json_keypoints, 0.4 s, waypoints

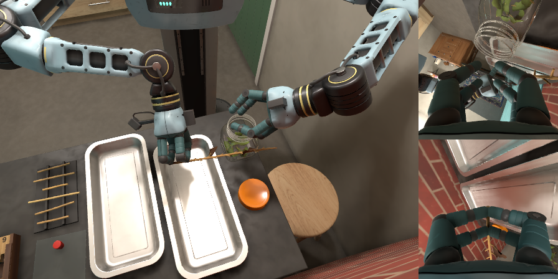R 515 -23 98, 67 13 -73, -74 11 -66, 0, tips 19 -6 108, 19 6 108, -19 6 108, -19 -6 108. L 431 117 156, -20 -77 -60, 92 6 -39, 21, tips 18 18 131, 19 -19 131, -19 -18 131, -19 18 131. Base. Camera 771 31 635, -52 2 -86, 5 100 0
{"right": {"points": [434.2, -38.7, 185.7, 522.4, -24.1, 105.0, 507.6, -21.9, 91.7], "thumb": [18.6, -5.6, 108.3], "index": [18.6, 5.7, 108.2], "middle": [-18.6, 5.7, 108.1], "ring": [-18.6, -5.6, 108.1]}, "left": {"points": [455.3, 209.4, 228.8, 449.9, 118.0, 148.5, 412.3, 115.5, 164.3], "thumb": [18.5, 18.5, 130.8], "index": [18.6, -18.6, 131.2], "middle": [-18.6, -18.0, 131.0], "ring": [-18.6, 17.9, 131.0]}, "base": [0.0, 0.0, 0.000]}

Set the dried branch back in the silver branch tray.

{"right": {"points": [427.2, -26.6, 194.5, 506.3, -24.6, 103.8, 490.9, -18.4, 92.6], "thumb": [18.6, 7.3, 97.2], "index": [18.6, -13.3, 83.2], "middle": [-18.6, -13.3, 88.0], "ring": [-18.6, 13.4, 88.0]}, "left": {"points": [474.6, 211.0, 247.1, 497.2, 126.6, 151.3, 406.6, 117.5, 188.4], "thumb": [18.5, 49.8, 130.9], "index": [18.6, -49.8, 131.3], "middle": [-18.6, -50.1, 131.2], "ring": [-18.6, 50.0, 131.1]}}
